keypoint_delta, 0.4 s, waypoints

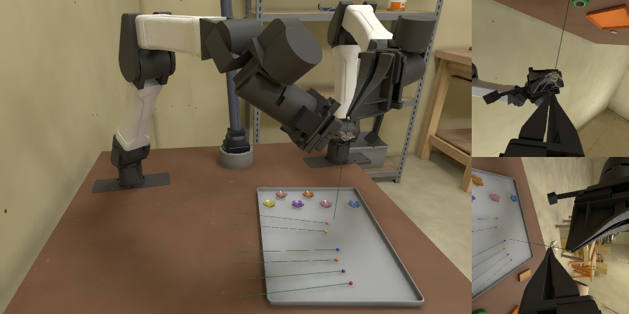R 166 206 522, 82 57 11, 56 -82 6, 1. L 193 181 530, -76 6 -65, 65 -3 -76, 4. Camera 449, 0 43 90, 100 0 0

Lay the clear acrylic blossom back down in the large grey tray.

R500500500502496500497504500 L499518500497500503503499496
